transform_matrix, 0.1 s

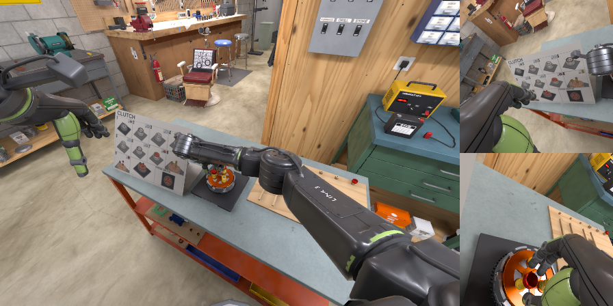R 595 -61 112, 0 0 -100, 42 -91 0, 32, tips 13 22 124, 25 71 125, 5 68 125, -10 42 59, -22 40 54. L 423 194 427, 0 -1 -100, -100 0 0, 96, tips 15 12 123, 21 -106 124, 4 -106 125, -13 -107 122, -28 -104 102. Base. Camera 105 -16 657, 72 -17 -67, -22 -97 0
right matrix: 0.908 0.419 0.000 0.595 0.419 -0.908 0.003 -0.061 0.001 -0.002 -1.000 0.112; gripper: 0.032; thumb: 0.013 0.022 0.124; index: 0.025 0.071 0.125; middle: 0.005 0.068 0.125; ring: -0.010 0.042 0.059; little: -0.022 0.040 0.054
left matrix: 0.000 -1.000 -0.004 0.423 -1.000 0.000 -0.005 0.194 0.005 0.004 -1.000 0.427; gripper: 0.096; thumb: 0.015 0.012 0.123; index: 0.021 -0.106 0.124; middle: 0.004 -0.106 0.125; ring: -0.013 -0.107 0.122; little: -0.028 -0.104 0.102
base: 0.000 0.000 0.000

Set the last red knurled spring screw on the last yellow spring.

right matrix: 0.900 0.435 -0.001 0.595 0.435 -0.900 0.002 -0.063 0.000 -0.002 -1.000 0.120; gripper: 0.033; thumb: 0.014 0.023 0.124; index: 0.024 0.070 0.126; middle: 0.006 0.072 0.125; ring: -0.010 0.042 0.063; little: -0.021 0.040 0.057
left matrix: 0.000 -1.000 -0.004 0.424 -1.000 0.000 -0.005 0.194 0.005 0.004 -1.000 0.426
